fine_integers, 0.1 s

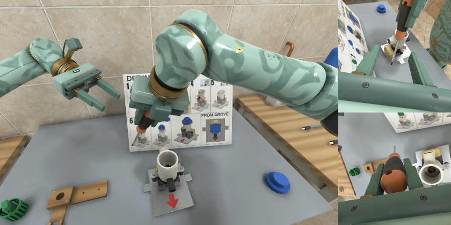R 452 105 244, 18 43 -88, 31 -88 -36, 33. L 503 224 262, -23 -85 -46, -97 26 0, 54. Base. Head 8 39. Camera 194 12 486, 77 10 -63, 13 -99 0
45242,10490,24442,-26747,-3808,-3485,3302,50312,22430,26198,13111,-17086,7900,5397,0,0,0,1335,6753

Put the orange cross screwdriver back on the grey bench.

45948,10912,24258,-25344,-8184,-5088,2327,50302,22424,26200,13111,-17088,7898,5397,5,0,-3,1331,6753
